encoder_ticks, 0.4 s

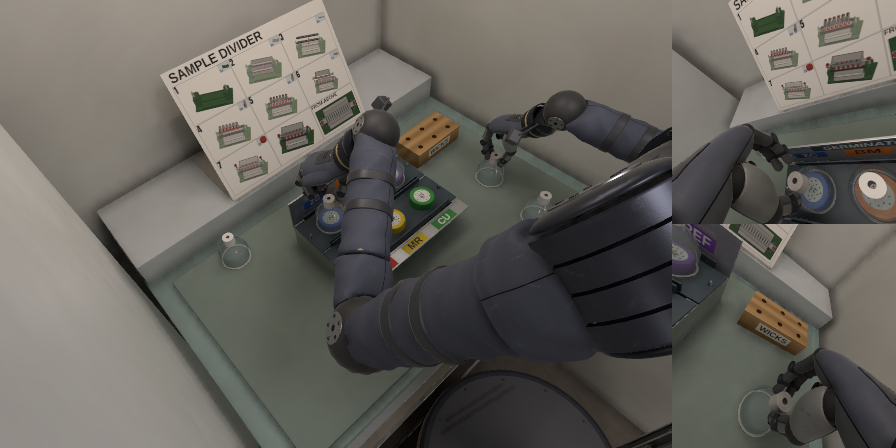R joints 7 18 -22 95 6 -60 22, 522 -186 84, 0 0 -100, 100 5 0, 19, tips 15 28 125, 24 62 126, 6 63 125, -10 40 66, -21 39 60. L joints 25 24 -35 97 -2 -94 73, 555 233 175, 1 -1 -100, -74 -67 0, 34, tips 15 -22 124, 24 -71 126, 6 -71 125, -10 -42 59, -21 -40 53. Torso joints 883. Base. Camera 18 456 836, 55 -24 -80, -48 -88 -6
2131,2251,1798,3126,2116,1366,2304,19,15,28,125,24,62,126,6,63,125,-10,40,66,-21,39,60,2331,2319,1646,3156,2023,983,2883,34,15,-22,124,24,-71,126,6,-71,125,-10,-42,59,-21,-40,53,883,0,0,2048

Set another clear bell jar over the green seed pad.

2130,2251,1798,3127,2115,1365,2304,2,16,43,120,23,55,123,6,55,123,-10,40,61,-20,40,55,2351,2382,1695,3130,2090,1028,2833,36,15,-21,124,24,-73,126,6,-72,125,-10,-41,64,-22,-40,57,883,0,0,2048
